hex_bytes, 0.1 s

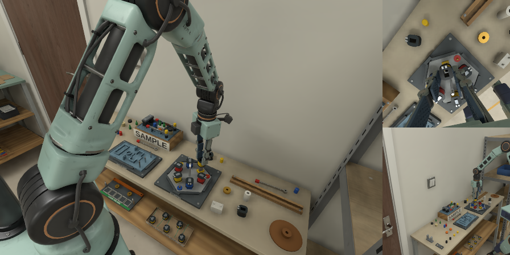R 73 528 575, 0 100 0, 48 -1 -88, 29. Base. Camera 1467, 3 56 83, 100 -6 0

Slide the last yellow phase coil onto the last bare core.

8047FA818800800800D56800800800
